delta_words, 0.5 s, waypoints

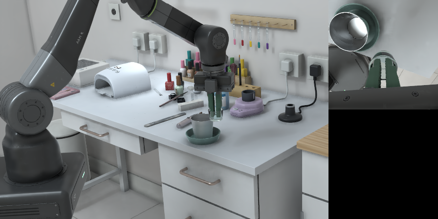R 107 565 1541, -1 100 0, 94 1 -34, 7. Camera 678, -3 33 94, 100 8 0

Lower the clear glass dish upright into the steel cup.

R left 38 away 69 ccw 8 open 5
